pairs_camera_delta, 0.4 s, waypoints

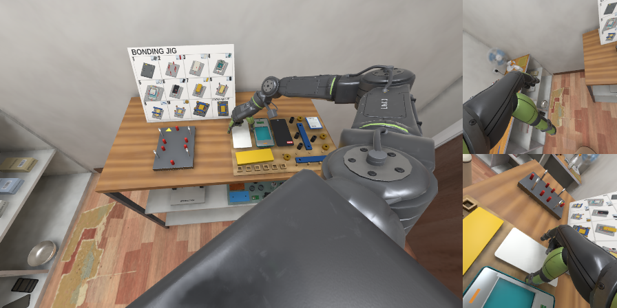R 40 -102 730, -1 56 83, -100 6 -5, 60, tips 15 -4 124, 15 98 126, 6 44 74, -10 40 66, -22 39 59. L -523 45 94, 0 56 83, 60 67 -45, 96, tips 15 12 123, 21 -106 124, 4 -106 125, -13 -107 122, -28 -104 102. Base. Head -37 56. Camera 582, 0 -55 -83

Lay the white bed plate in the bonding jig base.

R: position x=+2 y=+0 z=+0 grip=+1 thumb thumb_x=+0 thumb_y=+0 thumb_z=+0 index index_x=+0 index_y=+0 index_z=+0 middle middle_x=+0 middle_y=+0 middle_z=+0 ring ring_x=+0 ring_y=+0 ring_z=+0 little little_x=+0 little_y=+0 little_z=+0 | L: position x=+0 y=+0 z=+0 rotation rx=+0.1 ry=+0.0 rz=+0.0 | base forward=+0 left=+0 turn_left=+0.0
